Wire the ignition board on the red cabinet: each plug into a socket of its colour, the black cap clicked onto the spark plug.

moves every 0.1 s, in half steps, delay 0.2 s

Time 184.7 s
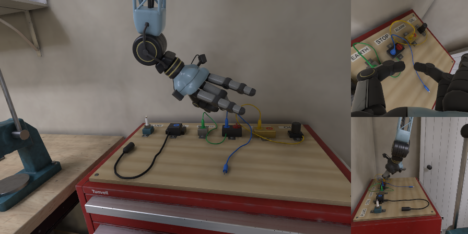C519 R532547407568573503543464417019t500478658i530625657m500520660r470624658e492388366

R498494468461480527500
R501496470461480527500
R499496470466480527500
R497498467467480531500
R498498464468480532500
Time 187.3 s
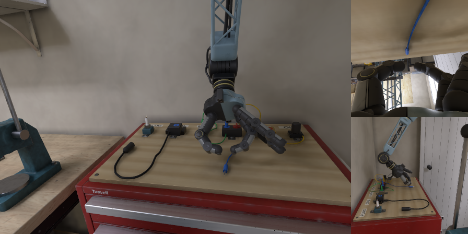C519 R528566370487570430593485467019t500478658i530625657m500520660r470623658e518424353

R500524500
R500518500
hold
Rt500501501m500499500
R500506500t500504501m500495500
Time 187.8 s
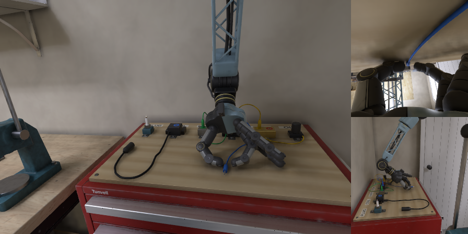C519 R528574370485567427593484467019t500478657i530625657m500520660r470623658e518434356

R500506500499502498500
Rt500504501m500495500
Rt500503501m500495500
Rt500503501m500495500
Rt500503500m500495500
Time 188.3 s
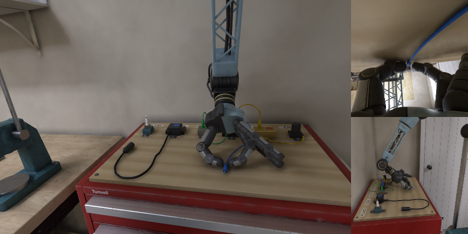C519 R528574371485567428593485467011t500481657i530625657m500515660r470623658e518434356

Rt500503500m500495500
Rt500504500m500495500
Rt500502499i500499501m500495497r500501499
Rt500508495i500494505m500485489r500497502
Rt500514491i500493506m500476481r500494505
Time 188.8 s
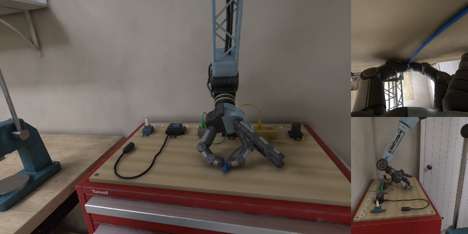C519 R528574371485568428593485466004t500484657i530625657m500511661r470623658e518434356

Rt500516490i500493506m500474480r500492507
R501500497t500517490i500492506m500473480r500493505
R501492497i500492506r500495504
R499486498i500492506r500495503
R498480501i500492505r500494504
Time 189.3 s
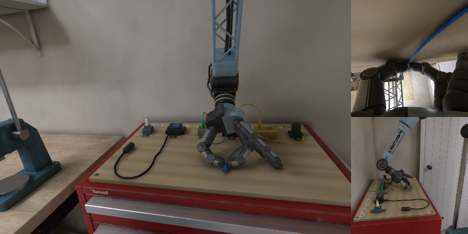C519 R528574370485567428593484466003t500484657i530619662m500510660r470613667e518434356

R500476500t500514492i500492505m500477484r500494504
R500474500t500510494i500492505m500481488r500492505
R499482498t500508496i500492505m500486491r500495503
Ri500492505r500499501
Ri500494503r500501499
